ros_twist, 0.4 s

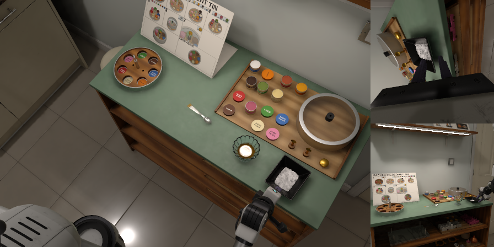R 614 -420 55, 62 -22 -75, -70 26 -66, 30. Base. Camera 229 -345 1312, 39 23 -89, 35 -93 -9

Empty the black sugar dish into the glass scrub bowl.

twist: {linear: {x: 0.052, y: -0.020, z: -0.059}, angular: {x: 0.00, y: 0.00, z: 0.00}}
gripper: {position: 0.018}
cmd_vel: {linear: {x: 0.000, y: 0.000}, angular: {z: 0.000}}
